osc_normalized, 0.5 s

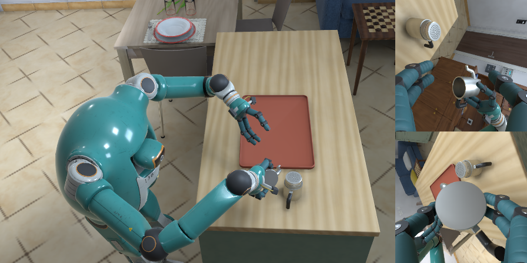R 575 -30 253, 19 70 -69, -18 -67 -72, 61, tips 0 -40 145, 12 38 146, -12 38 146. L 517 149 268, 75 -48 -45, 43 -17 89, 83, tips 0 51 145, 12 -49 147, -12 -50 147. Base. Camera 750 -956 1415, -28 65 -70, 95 31 -9

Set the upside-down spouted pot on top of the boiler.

[-0.020, 0.083, -0.139, -0.225, -0.427, 0.302, 0.27, 0.000, 0.000, 0.000, 0.000, 0.000, 0.000, 0.000, 0.000, 0.000, -0.057, 0.548, -0.141, 0.441, -0.158, -0.235, -0.32, 0.000, 0.000, 0.000, 0.000, 0.000, 0.000, 0.000, 0.000, 0.000, 0.000, 0.000, 0.000]
